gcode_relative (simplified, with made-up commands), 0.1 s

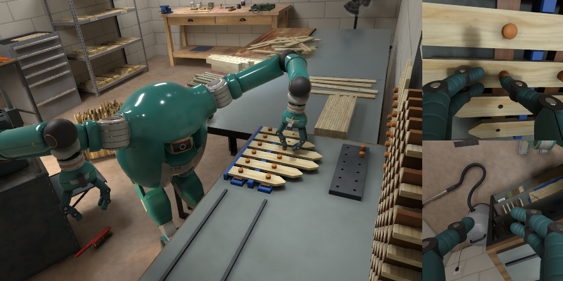R 332 -412 144, 0 0 -100, -4 100 0, 48, tips 0 -33 145, 12 32 147, -12 32 146. L 420 303 71, -10 -4 -99, -91 -41 11, 21, tips 0 19 145, 12 -19 147, -12 -19 146. Base. Camera 1058 -492 691, -71 49 -50, 61 79 -9

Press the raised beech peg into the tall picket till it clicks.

T1 G91 G1 X0.0 Y0.0 Z0.0 A0.0 B0.0 C0.0 S47.7
T2 G91 G1 X8.1 Y6.2 Z8.2 A0.2 B-0.3 C0.2 S26.2
T2 M100 (thumb) 0.0 1.2 0.8
